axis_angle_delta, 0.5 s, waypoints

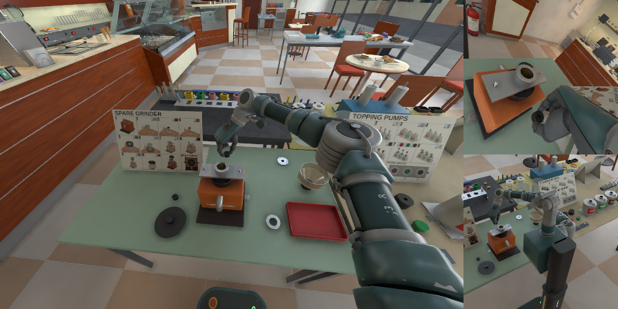R 578 72 180, -1 0 -100, -53 85 0, 10, tips 15 30 124, 15 64 125, 6 45 63, -10 43 56, -22 41 51. Base. Head 6 46. Camera 135 6 635, 69 7 -72, 10 -99 0

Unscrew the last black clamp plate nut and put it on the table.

position: 2.9 -2.1 -3.4; rotation: 0.01 0.00 -1.00 34.5; gripper: 0.0; thumb: 0.0 1.6 -0.5; index: 0.3 -1.7 -0.5; middle: 0.0 0.0 0.0; ring: 0.0 -0.1 0.0; little: 0.1 -0.1 0.0
